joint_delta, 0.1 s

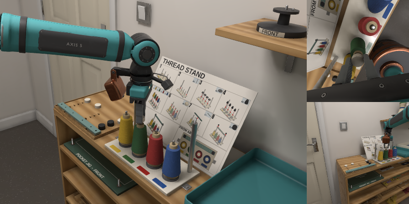R joints 41 -1 101 0 80 -151, 497 -383 158, 0 0 -100, -94 -34 0, 27. Camera -221 -841 648, 77 44 -46, 52 -86 4

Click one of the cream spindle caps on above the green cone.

R500502510500488500489
